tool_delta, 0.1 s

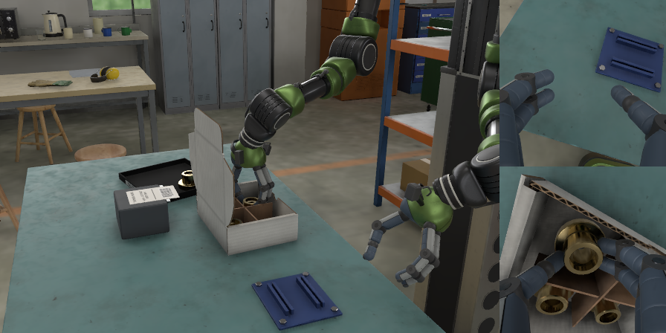R -3 520 1130, 5 99 -13, 83 -11 -54, 32, tips 0 -26 144, 12 23 146, -12 23 146. L 230 464 746, -61 71 -35, -53 -4 85, 62, tips 0 40 145, 12 -39 147, -12 -39 147. Base. Camera 562, 0 36 93, 100 1 0

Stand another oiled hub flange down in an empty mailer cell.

R500500498500500500488t500500500i500500500m500500500 L500500500500500500501t500500500i500500500m500500500 B500500500
